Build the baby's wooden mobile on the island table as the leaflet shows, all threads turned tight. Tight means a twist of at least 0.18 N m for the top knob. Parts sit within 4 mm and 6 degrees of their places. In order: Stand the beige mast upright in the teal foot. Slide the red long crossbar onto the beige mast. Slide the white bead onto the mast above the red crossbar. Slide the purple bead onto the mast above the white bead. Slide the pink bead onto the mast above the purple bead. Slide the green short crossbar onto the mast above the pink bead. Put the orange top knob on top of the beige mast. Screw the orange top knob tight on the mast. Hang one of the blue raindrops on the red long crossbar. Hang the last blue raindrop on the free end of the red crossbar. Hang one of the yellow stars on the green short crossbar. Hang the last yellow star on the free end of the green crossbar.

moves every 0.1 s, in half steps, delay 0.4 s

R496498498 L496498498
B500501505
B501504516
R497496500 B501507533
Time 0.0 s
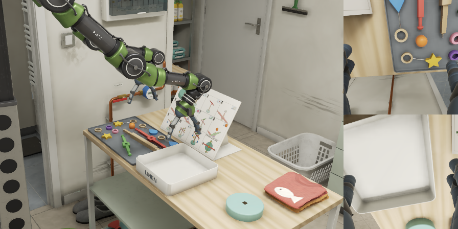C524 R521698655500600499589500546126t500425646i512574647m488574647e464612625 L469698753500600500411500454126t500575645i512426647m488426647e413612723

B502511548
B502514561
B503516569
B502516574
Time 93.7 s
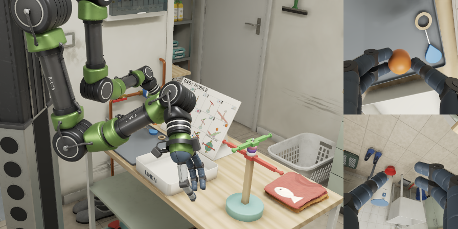C524 R521645468532593480532509594038t500472645i512527647m488527646e435637515 L490705703496600497598504517024t500521645i512480647m488480646e431639627

L595442375496524495500
L594440373496526498500
L591438373498526497500
L590436371498524497500
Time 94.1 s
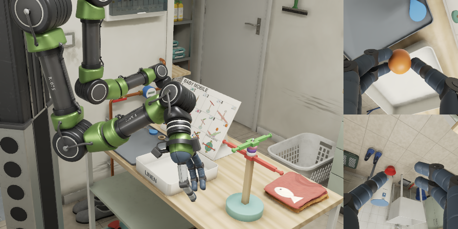C524 R521645468532593480532509594038t500472645i512527647m488527646e435637515 L506695682496600497600504502024t500521645i512480647m488480646e427639625

L586436372498524497500
L583434369496524498500
L582434368499524498500
L581436366499522498500
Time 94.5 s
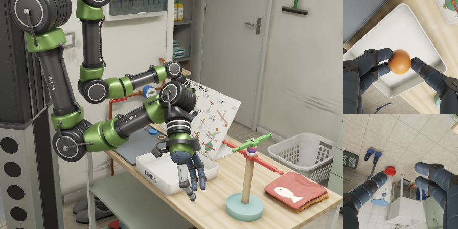C524 R521645468533593480532509594038t500472645i512527647m488527646e435637515 L522685660496600497599503487024t500521645i512480647m488480646e429639628

L581436366499522498500
L578438366499522498500
L578440366500522497500
L578444363502522499500
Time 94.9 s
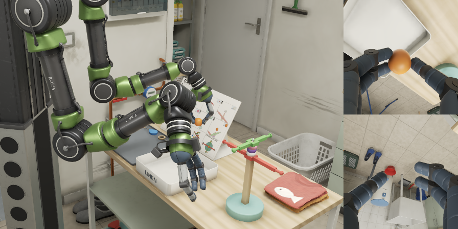C524 R521645468532593480532509594038t500472645i512527647m488527647e435637515 L537674638497600497596502473024t500521645i512480647m488480646e439639631

L578448363502522499500
L580452362500522497500
L578456363500522497500
L577464368501522494500
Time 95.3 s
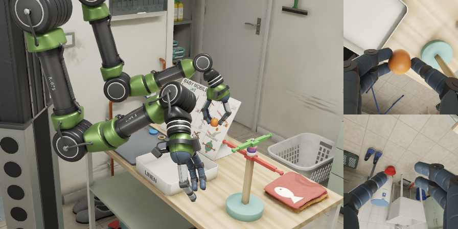C524 R521645468532593480532509594038t500472645i512527647m488527646e435637515 L552663612497600498591502459024t500521645i512480647m488480646e459635627

L570472379502520496500
L557488407499516496500
L542498437499512496500
L521504468
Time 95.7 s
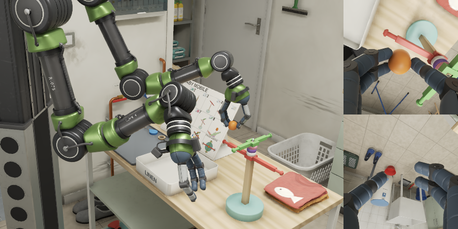C524 R521645468532593480532509594038t500472645i512527647m488527646e435637515 L565656592497600499586502449024t500521645i512480647m488480646e472630620

L509502488
hold
hold
hold
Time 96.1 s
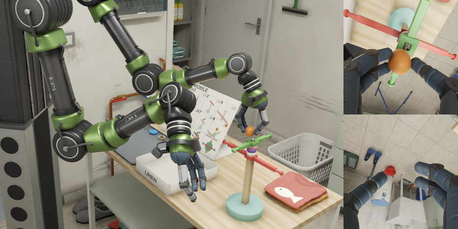C524 R521646467532593481532509594038t500472645i512527647m488527646e435638515 L576653574499600501580501441024t500521645i512480647m488480646e484622612

hold
hold
hold
L498498504
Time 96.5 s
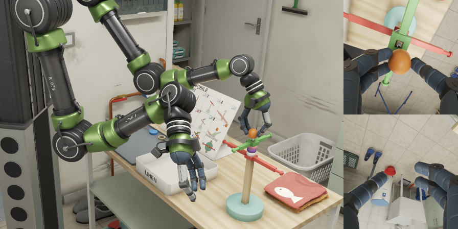C524 R521645468533593481532509594038t500472645i512527647m488527646e435638515 L577654572500600500580500440024t500521645i512480647m488480646e484621611

hold
hold
L497500502
hold
hold
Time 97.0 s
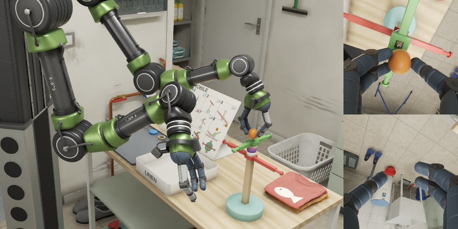C524 R521645467533593481532509594038t500472645i512527647m488527646e435637515 L577654572500600500580500440024t500521645i512480647m488480646e484621611

L502500509
L505504516
L506508518
L504510515
L502506509
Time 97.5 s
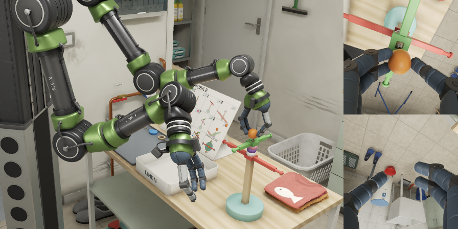C524 R521645467533593481532509594038t500472645i512527647m488527646e435638515 L577654572500600500580500440024t500521645i512480647m488480646e484621611

hold
hold
hold
hold
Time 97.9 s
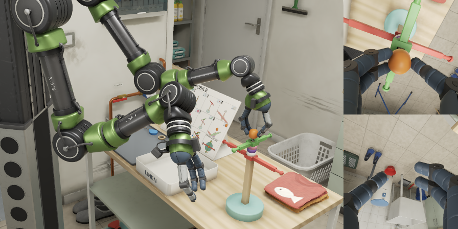C524 R521645468533593481532509594038t500472645i512527647m488527646e435638515 L578655575500600500580500440024t500521645i512480647m488480646e485621612

hold
L498500501500500503500
L498504501
L498506501
L497508502500500500500
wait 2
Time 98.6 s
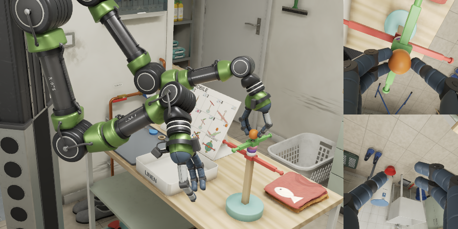C524 R521645468533593481532509594038t500472645i512527647m488527646e435638515 L579656575500600500580500440024t500521645i512480647m488480646e485621612

hold
L499502498499526498500
L499504498500554497500
L499504498499592498500
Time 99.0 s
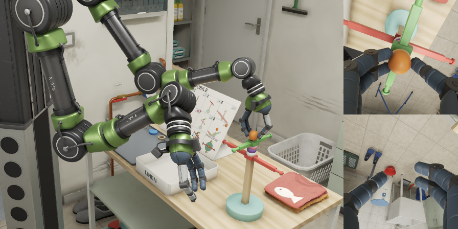C524 R521645467533593481532509594038t500472645i512527647m488527646e435638515 L579657575499600500580501440024t500521645i512480647m488480646e485621612

L497500500499618498500
L498498501497634500500
L499498498497640500500
L499498498497642500500
